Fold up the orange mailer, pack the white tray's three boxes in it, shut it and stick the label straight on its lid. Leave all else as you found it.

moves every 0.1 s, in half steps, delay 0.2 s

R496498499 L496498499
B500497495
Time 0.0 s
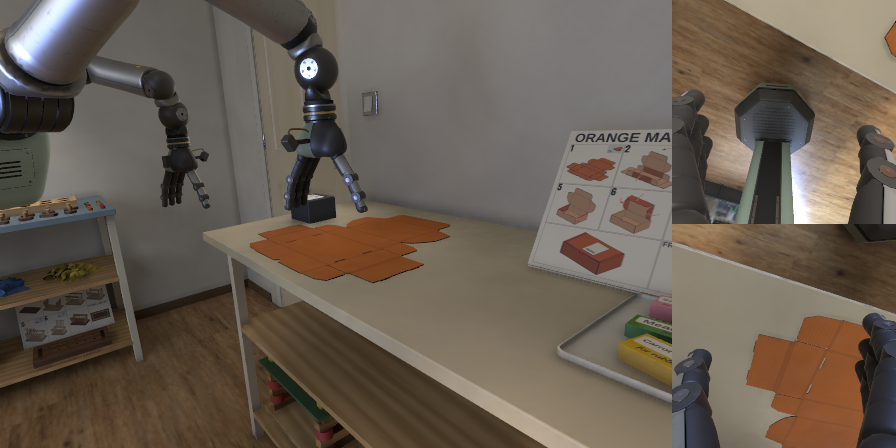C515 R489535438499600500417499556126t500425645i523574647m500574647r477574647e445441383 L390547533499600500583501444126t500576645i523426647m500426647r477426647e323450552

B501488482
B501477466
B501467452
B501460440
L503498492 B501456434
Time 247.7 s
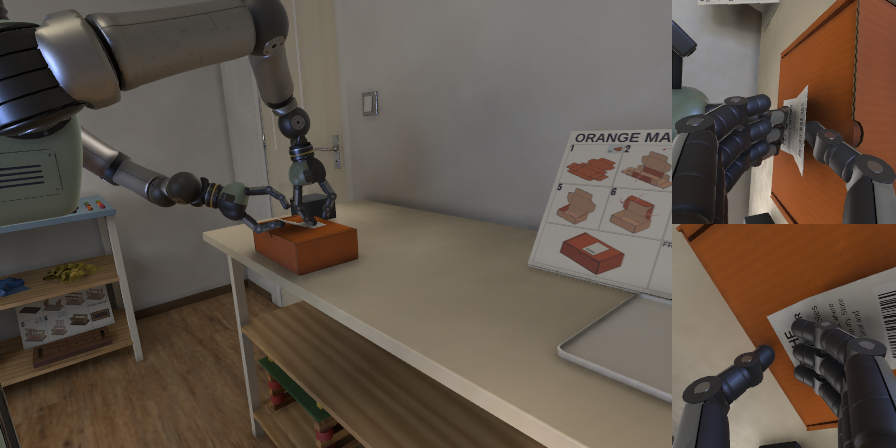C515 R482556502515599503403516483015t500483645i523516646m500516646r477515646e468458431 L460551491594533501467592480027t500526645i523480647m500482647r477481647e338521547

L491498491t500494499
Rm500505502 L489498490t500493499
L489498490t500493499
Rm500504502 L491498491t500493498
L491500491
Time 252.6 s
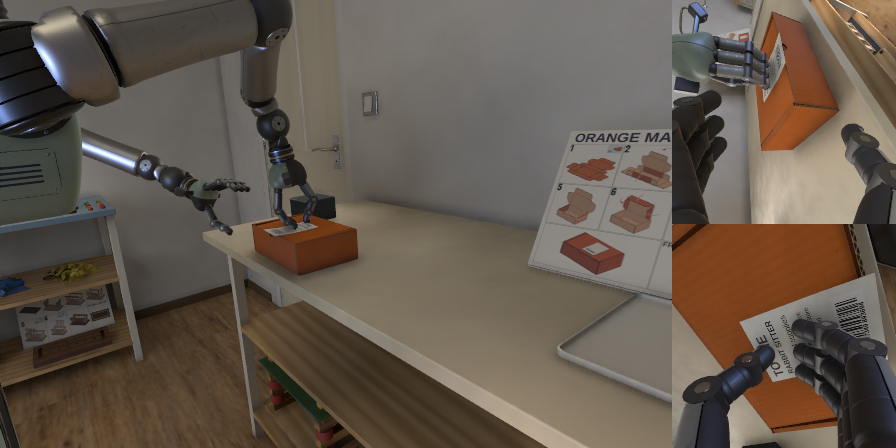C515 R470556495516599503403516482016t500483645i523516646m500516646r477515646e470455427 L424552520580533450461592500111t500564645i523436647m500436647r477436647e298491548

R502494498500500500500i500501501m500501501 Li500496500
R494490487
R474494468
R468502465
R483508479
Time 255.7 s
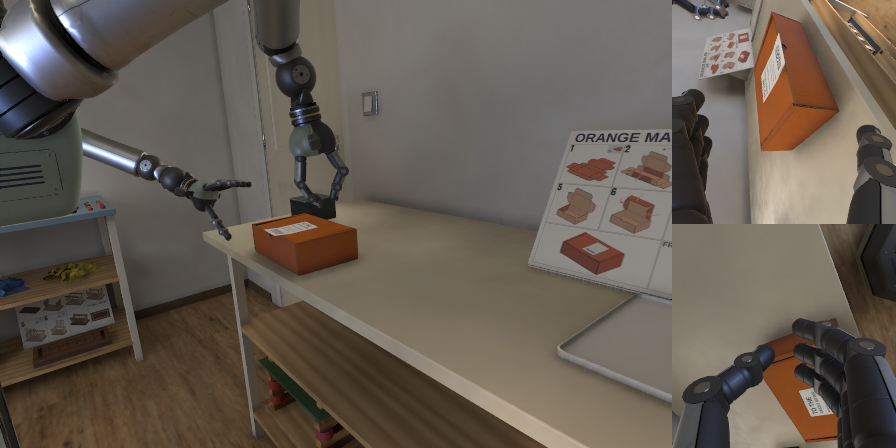C515 R489535455515599503403516482016t500483645i523516647m500516647r477516647e482443383 L424552520580533450461592499126t500576645i523426647m500426647r477426647e298491548

R503484462t500488500i500511500m500511500r500511500e492482469
R503484464t500487500i500512500m500512500r500512500
R505484466t500487500i500512500m500512500r500512500
R503490478t500487500i500512500m500512500r500512500
R499496492t500487500i500512500m500512500r500512500
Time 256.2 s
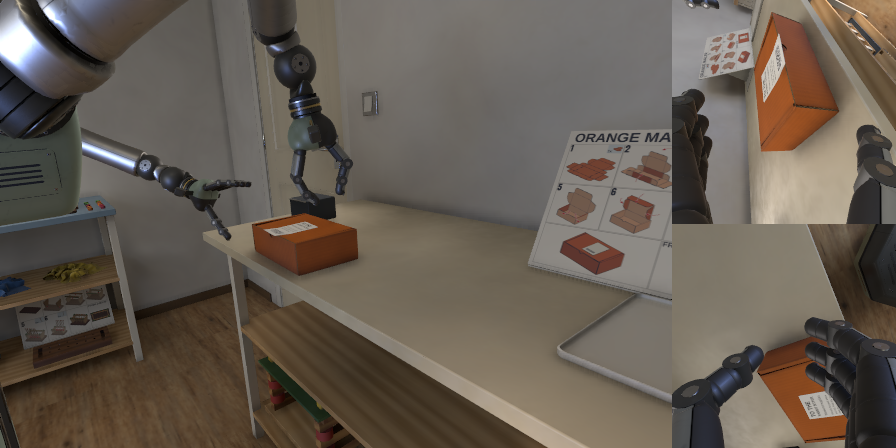C515 R489531445515599503403516482044t500469645i523530647m500530647r477530647e480437372 L424552519580533450461592499126t500576645i523426647m500426647r477426647e298491548

Rt500487500i500512500m500512500r500512500
Rt500487500i500512500m500512500r500512500
Rt500487500i500512500m500512500r500512500
Rt500487500i500512500m500512500r500512500
Rt500487500i500512500m500512500r500512500
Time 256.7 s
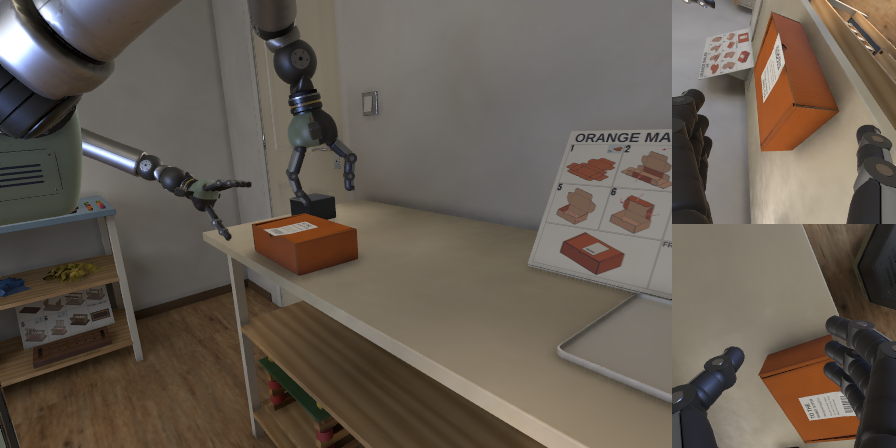C515 R490530443515599503403515482075t500453645i523545647m500545647r477545647e480437371 L424553519580533450461592499126t500576645i523426647m500426647r477426647e298491548

Rt500487500i500512499m500512499r500512499 L498498498
Rt500488500i500512499m500512499r500512499
Rt500489501i500511500m500511500r500511500
Rt500488500
Rt500492500i500507500m500507500r500507500
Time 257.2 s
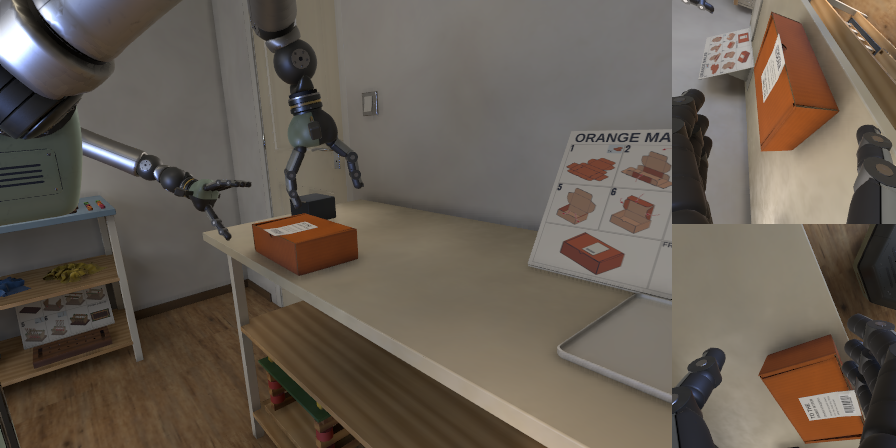C515 R490530443515599503403515482110t500436645i523563647m500563647r477563647e480437371 L424552519580533450461592500126t500576645i523426647m500426647r477426647e298491548

hold
hold
Rt500498498i500498500m500498500r500498500
Rt500504501i500486504m500486504r500485504
Rt500526508i500482505m500482505r500482505
Rt500528508i500482504m500482504r500482504
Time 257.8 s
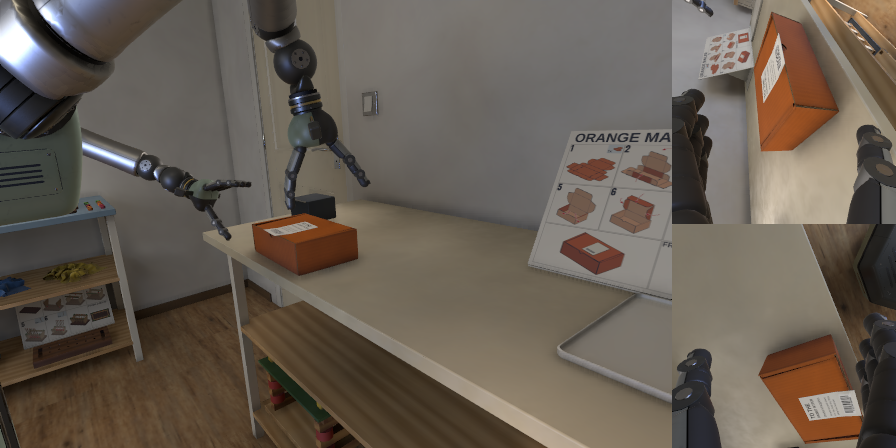C515 R490530443515599503403515482126t500425645i523573647m500573647r477573647e480437371 L424552519580533450461592499126t500576645i523426647m500426647r477426647e298491548

Rt500526507i500482503m500482503r500482503
Rt500517503i500482502m500482502r500482502
Rt500511501i500482501m500482501r500482501
Rt500508500i500482500m500482500r500482500
Rt500507499i500482499m500482499r500482499
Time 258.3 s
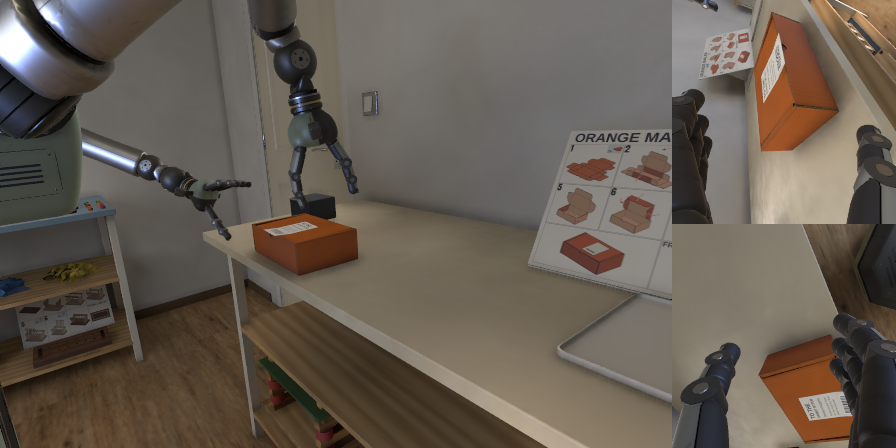C515 R490530443515599503403515482076t500453653i523546653m500546652r477545652e480437371 L424552519580533450461592499126t500576645i523426647m500426647r477426647e298491548

Rt500509498i500486498m500485498r500486498
Rt500510498i500489498m500489498r500490498
Rt500511497i500493497m500493497r500493497
Rt500512496i500494497m500494497r500494497 Lt500498499i500501499m500500498r500499498
Rt500512496i500495497m500495497r500494497 Lt500505497i500507502m500506501r500505501
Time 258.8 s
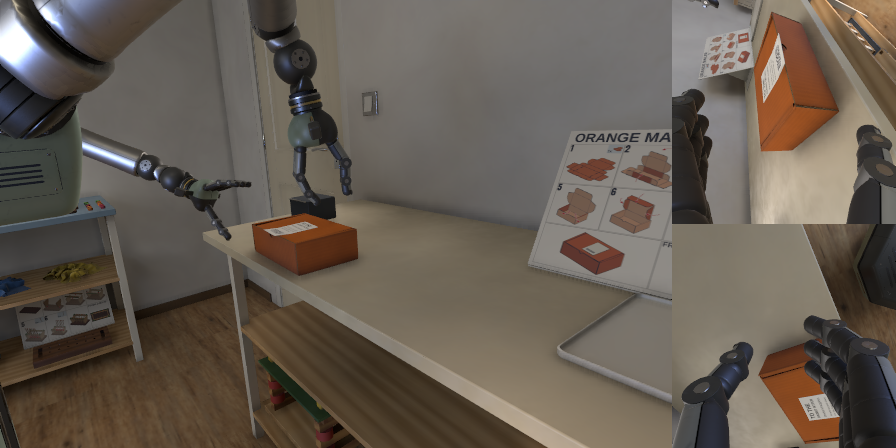C515 R490530443515599503403515482044t500463652i523525651m500524651r477525651e480437371 L424552519580533450461592499126t500576645i523426647m500426647r477426647e298491548

Rt500511495i500495497m500496497r500495497 Lt500489504i500517505m500516505r500515505
Rt500509495 Lt500472508i500518505m500518505r500518505
Rt500506497 Lt500473508i500515503m500516503
Lt500472506i500509501m500510501r500509501
Lt500472503i500507500m500507500r500507500
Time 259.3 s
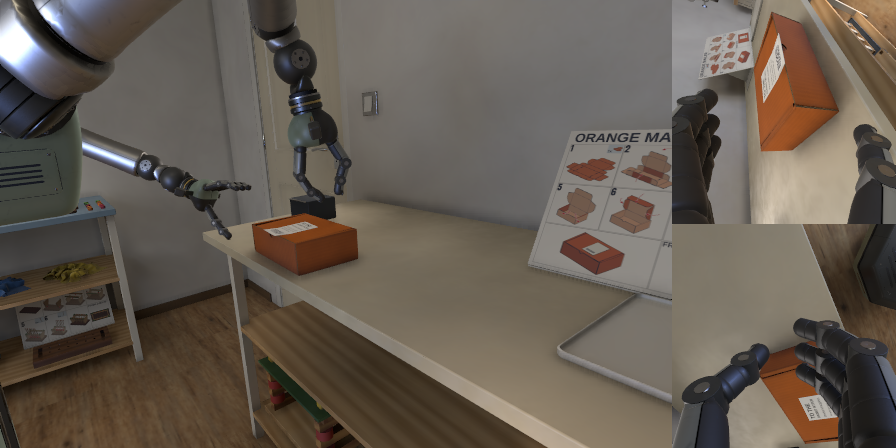C515 R490530443515599503403515482019t500480646i523516646m500517646r477516646e480437371 L424552519580533450461592499104t500563650i523442651m500441651r477440651e298491548

Lt500476501i500506500m500507500r500506500
Lt500481499i500506499m500507499r500506499
Lt500487498i500505499m500506499r500506499
Lt500488497i500505499m500506499r500506499
Lt500488496i500505499m500506499r500506499
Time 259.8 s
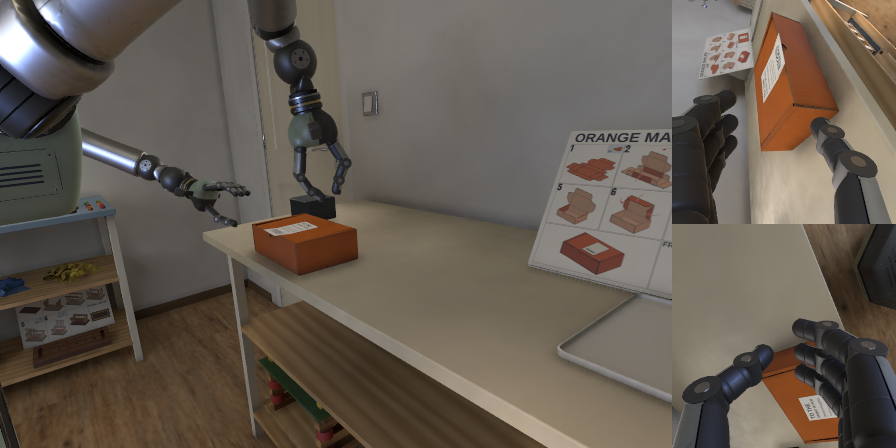C515 R490530443515599503403515482017t500482645i523516646m500516646r477516646e480437371 L424552519580533450461592499059t500530653i523452651m500453650r477450651e298491548

Lt500488496i500505499m500506499r500506499
Lt500489494i500505498m500505498r500506498
Lt500491495i500505498m500505498r500506498
Li500505498m500505498r500506498
L498498500i500505498r500505498
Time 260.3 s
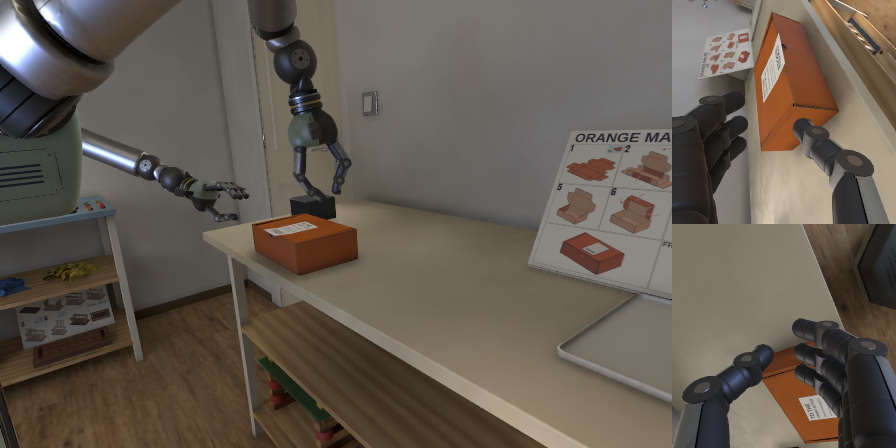C515 R490530443515599503403515482017t500482645i523516646m500516646r477516646e480437371 L424552519580533450461592499035t500514648i523460649m500461648r477460649e298491548

hold
hold
hold
R499520538 L510506471499486504500
R499542581 L520512444499470506500
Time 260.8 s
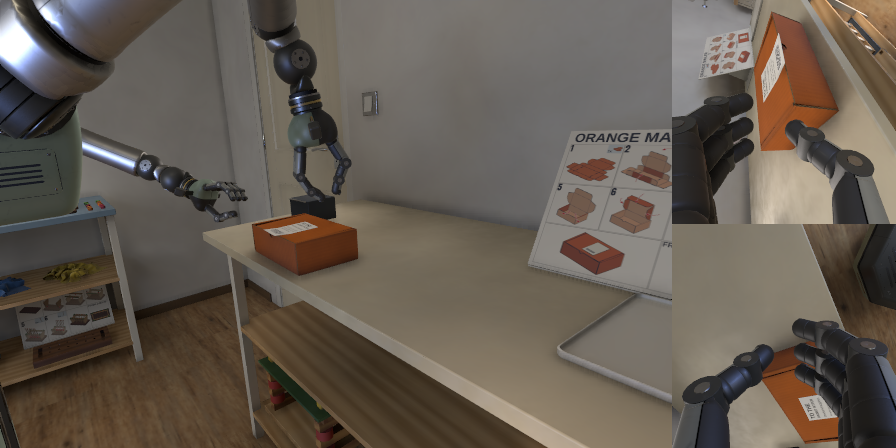C515 R490530443515599503403515482017t500482645i523516646m500516646r477516646e480437371 L424552520580533450461592499027t500510645i523465646m500465647r477466646e298491548

R499550597 L523516436499464506500
R497550596 L523514436499464506500
R491548594e488528603 L523512436499464506500e539538509
R484550589e482530601 L521512436499466506500e553550509
R480556574 L524512443499472504500e558558506
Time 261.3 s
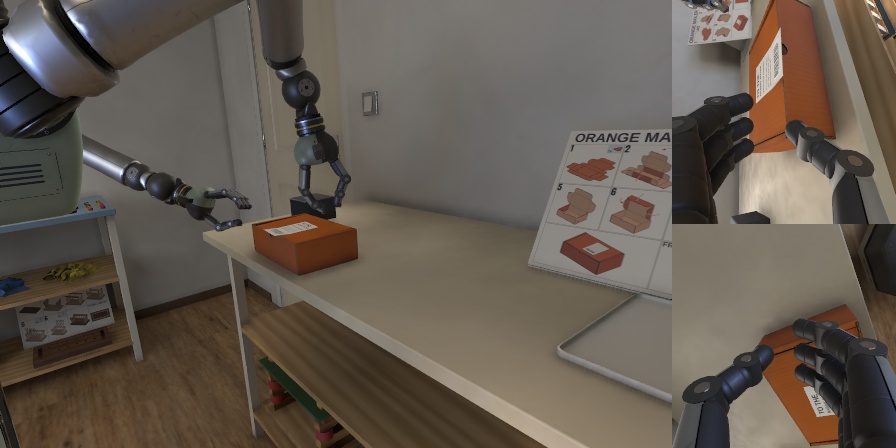C515 R489543468515599502403515482017t500482645i523516646m500516646r477516646e480444398 L431557504589538477458590486027t500510645i523466646m500465647r477466646e303498549

R480562560 L527512447497478504500e564562501
R490544533 L532510454497486504500
R497522508 L538508459499494504500
R501510496 L540506459
R499508494 L540508461500500502500
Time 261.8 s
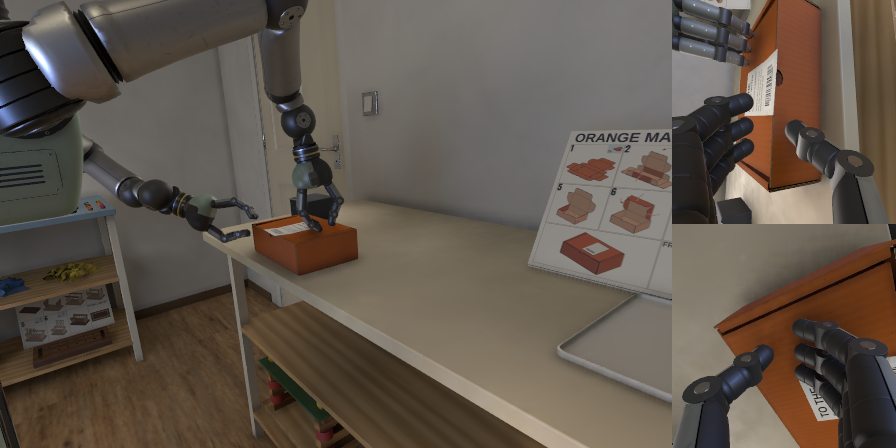C515 R486556482515599502403515482017t500482645i523516646m500516646r477516646e477452413 L438560493591541491458588477027t500510645i523466646m500465647r477466646e316510550

R499506496m500500501r500500501 L539508465
R501506496m500500501 L537506469500500502500
Ri500501501 L523504479
Rr500502501
hold
